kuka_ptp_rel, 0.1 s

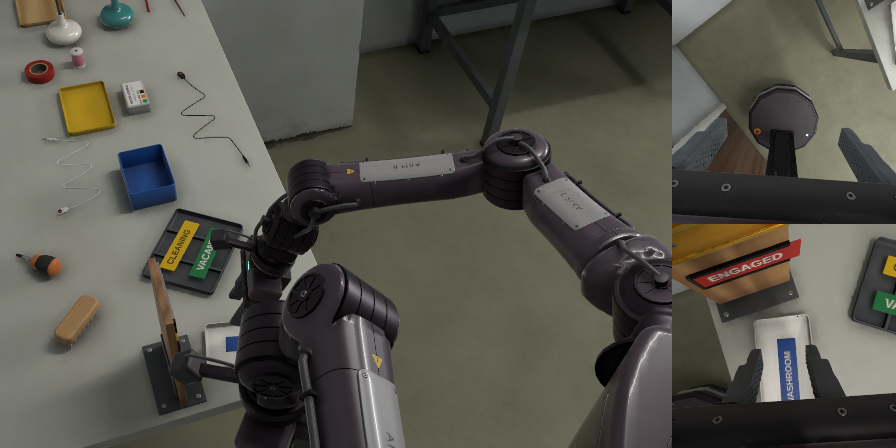R joints 72 54 -83 76 -56 -6 85, 626 -315 120, 37 16 -92, 39 -92 -1, 42. L joints 137 15 -109 95 -81 44 166, 442 31 417, 0 0 -100, 0 -100 0, 110. Torso joints 788. Camera 326 378 1233, 14 -63 -77, -96 -28 6

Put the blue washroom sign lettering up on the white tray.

R: PTP_REL {A1 0.06, A2 0.16, A3 0.10, A4 0.29, A5 -0.17, A6 -0.06, A7 0.12}
R: GRIP(67.6)
